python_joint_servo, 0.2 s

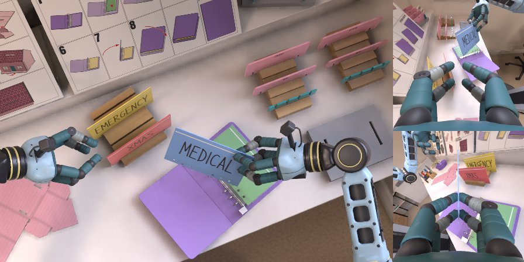R joints 32 23 -24 80 97 -84 49, 498 -47 174, -11 91 -39, 85 -12 -51, 0, tips 19 -6 130, 19 6 130, -19 6 130, -19 -6 130. L joints 5 34 19 115 88 -93 42, 453 253 244, 35 -76 -55, -91 -42 0, 13, tips 19 14 131, 19 -15 131, -19 -15 131, -19 14 130. Torso joints 718. Base. Camera 241 18 1310, 26 3 -96, 14 -99 1
right.servo_j([0.559, 0.394, -0.425, 1.396, 1.691, -1.471, 0.858])
right.gripper.move(0.000)
right.move_thumb(0.019, -0.006, 0.130)
right.move_index(0.019, 0.006, 0.130)
right.move_middle(-0.019, 0.006, 0.130)
right.move_ring(-0.019, -0.006, 0.130)
left.servo_j([0.083, 0.595, 0.338, 2.005, 1.533, -1.624, 0.732])
left.gripper.move(0.013)
left.move_thumb(0.019, 0.014, 0.131)
left.move_index(0.019, -0.015, 0.131)
left.move_middle(-0.019, -0.015, 0.131)
left.move_ring(-0.019, 0.014, 0.130)
torso.move(0.718)
base.move(0.000, 0.000, 0.000)

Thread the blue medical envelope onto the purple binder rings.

right.servo_j([0.460, 0.431, -0.379, 1.361, 1.759, -1.425, 0.933])
right.move_thumb(0.019, 0.015, 0.117)
right.move_index(0.019, -0.026, 0.107)
right.move_middle(-0.019, -0.025, 0.107)
right.move_ring(-0.019, 0.026, 0.107)
left.servo_j([-0.038, 0.542, 0.367, 2.039, 1.432, -1.535, 0.709])
left.gripper.move(0.014)
left.move_thumb(0.019, 0.015, 0.131)
left.move_ring(-0.019, 0.015, 0.130)
